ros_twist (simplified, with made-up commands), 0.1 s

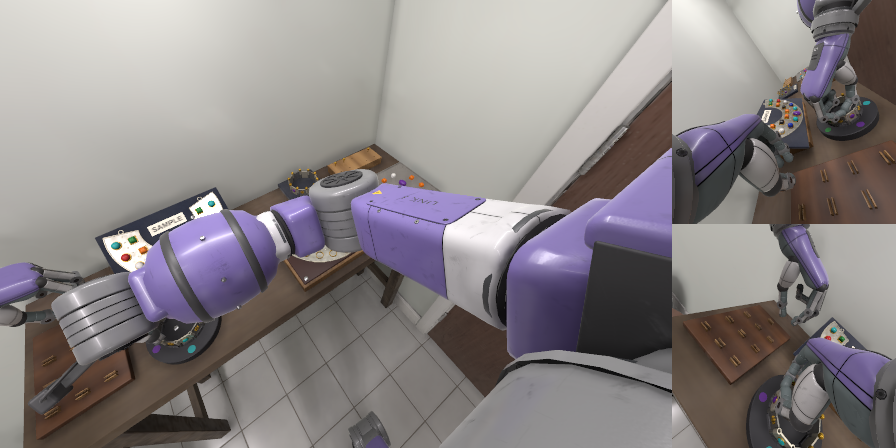R 431 146 40, -7 -2 -100, 93 35 -7, 0, tips 17 40 105, 20 50 106, 7 43 67, -10 40 60. L 538 244 74, 7 -19 -98, -31 93 -20, 16, tips 15 -31 124, 24 -61 125, 6 -62 125, -10 -40 66. Base. Head -34 52. Camera 148 -42 508, 51 -34 -79, -56 -83 0

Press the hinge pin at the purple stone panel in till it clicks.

right_twist: {linear: {x: 0.002, y: 0.005, z: 0.021}, angular: {x: 0.00, y: 0.00, z: 0.00}}
right_gripper: {position: 0.000}
right_thumb: {thumb_x: -0.011, thumb_y: -0.068, thumb_z: 0.051}
right_index: {index_x: -0.015, index_y: 0.070, index_z: 0.056}
right_middle: {middle_x: 0.000, middle_y: 0.000, middle_z: 0.000}
right_ring: {ring_x: 0.000, ring_y: 0.000, ring_z: 0.010}
left_twist: {linear: {x: 0.000, y: 0.000, z: 0.000}, angular: {x: 0.00, y: 0.00, z: 0.00}}
left_gripper: {position: 0.016}
left_thumb: {thumb_x: 0.000, thumb_y: 0.000, thumb_z: 0.000}
left_index: {index_x: 0.000, index_y: 0.000, index_z: 0.000}
left_middle: {middle_x: 0.000, middle_y: 0.000, middle_z: 0.000}
left_ring: {ring_x: 0.000, ring_y: 0.000, ring_z: 0.000}
cmd_vel: {linear: {x: 0.000, y: 0.000}, angular: {z: 0.00}}
head: {pan: 0.00, tilt: 0.00}
